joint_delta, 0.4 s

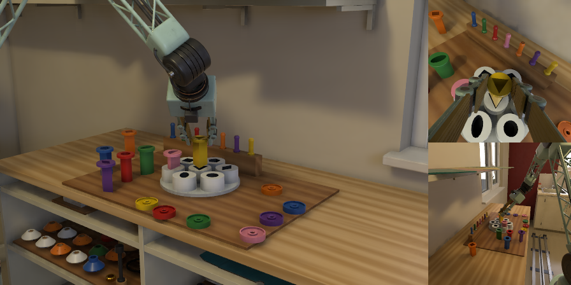R joints 67 33 104 50 64 -133, 519 -548 1036, 58 39 -71, 57 -82 1, 48. Torso joints 43. Base. Camera -573 -1493 1423, 75 61 -27, 63 -78 0

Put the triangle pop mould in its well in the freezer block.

R500513508507485483490
